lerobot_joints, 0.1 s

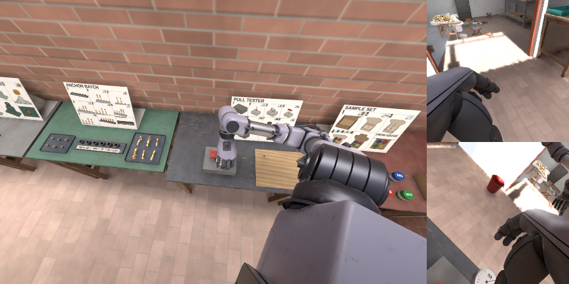R joints -13 45 129 79 -104 -90, 272 -321 1055, 8 -4 -100, -56 82 -8, 79, tips 15 0 124, 25 93 125, 5 94 125, -15 94 122, -38 93 107. L joints -39 9 134 144 87 -52, 231 327 981, 50 12 -86, 35 -93 7, 96, tips 15 12 123, 26 -105 124, 5 -106 125, -16 -106 122, -40 -102 103. Torso joints 655. Base. Head -59 63. Camera 192 -54 1748, 23 -39 -89, -86 -51 0
{"right_j1.pos": -13.0, "right_j2.pos": 45.4, "right_j3.pos": 128.5, "right_j4.pos": 79.2, "right_j5.pos": -104.0, "right_j6.pos": -89.8, "right_grip.pos": 82, "right_thumb_x.pos": 14.7, "right_thumb_y.pos": -0.4, "right_thumb_z.pos": 124.5, "right_index_x.pos": 24.8, "right_index_y.pos": 93.4, "right_index_z.pos": 125.5, "right_middle_x.pos": 5.0, "right_middle_y.pos": 94.1, "right_middle_z.pos": 125.3, "right_ring_x.pos": -15.0, "right_ring_y.pos": 93.8, "right_ring_z.pos": 122.0, "right_little_x.pos": -37.7, "right_little_y.pos": 92.9, "right_little_z.pos": 107.3, "left_j1.pos": -38.9, "left_j2.pos": 9.0, "left_j3.pos": 134.1, "left_j4.pos": 144.4, "left_j5.pos": 86.7, "left_j6.pos": -52.5, "left_grip.pos": 100, "left_thumb_x.pos": 15.0, "left_thumb_y.pos": 12.0, "left_thumb_z.pos": 123.1, "left_index_x.pos": 25.9, "left_index_y.pos": -105.4, "left_index_z.pos": 124.4, "left_middle_x.pos": 5.0, "left_middle_y.pos": -106.2, "left_middle_z.pos": 125.3, "left_ring_x.pos": -16.1, "left_ring_y.pos": -106.4, "left_ring_z.pos": 121.7, "left_little_x.pos": -39.7, "left_little_y.pos": -102.0, "left_little_z.pos": 103.2, "t1.pos": 655.2, "forward.pos": 0.0, "left.pos": 0.0, "turn_left.pos": 0.0, "pan.pos": -59.1, "tilt.pos": 63.2}

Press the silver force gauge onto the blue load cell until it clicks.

{"right_j1.pos": -13.4, "right_j2.pos": 46.8, "right_j3.pos": 129.5, "right_j4.pos": 80.6, "right_j5.pos": -104.7, "right_j6.pos": -90.7, "right_grip.pos": 83, "right_thumb_x.pos": 14.8, "right_thumb_y.pos": -0.7, "right_thumb_z.pos": 124.4, "right_index_x.pos": 25.0, "right_index_y.pos": 93.6, "right_index_z.pos": 125.5, "right_middle_x.pos": 5.0, "right_middle_y.pos": 94.4, "right_middle_z.pos": 125.3, "right_ring_x.pos": -15.3, "right_ring_y.pos": 94.0, "right_ring_z.pos": 122.0, "right_little_x.pos": -38.2, "right_little_y.pos": 93.0, "right_little_z.pos": 107.2, "left_j1.pos": -38.8, "left_j2.pos": 9.0, "left_j3.pos": 134.1, "left_j4.pos": 144.4, "left_j5.pos": 86.7, "left_j6.pos": -52.4, "left_grip.pos": 100, "left_thumb_x.pos": 15.0, "left_thumb_y.pos": 11.9, "left_thumb_z.pos": 123.1, "left_index_x.pos": 25.9, "left_index_y.pos": -105.4, "left_index_z.pos": 124.4, "left_middle_x.pos": 5.0, "left_middle_y.pos": -106.2, "left_middle_z.pos": 125.3, "left_ring_x.pos": -16.1, "left_ring_y.pos": -106.4, "left_ring_z.pos": 121.6, "left_little_x.pos": -39.7, "left_little_y.pos": -102.0, "left_little_z.pos": 103.2, "t1.pos": 655.2, "forward.pos": 0.0, "left.pos": -0.1, "turn_left.pos": 0.0, "pan.pos": -59.0, "tilt.pos": 63.2}
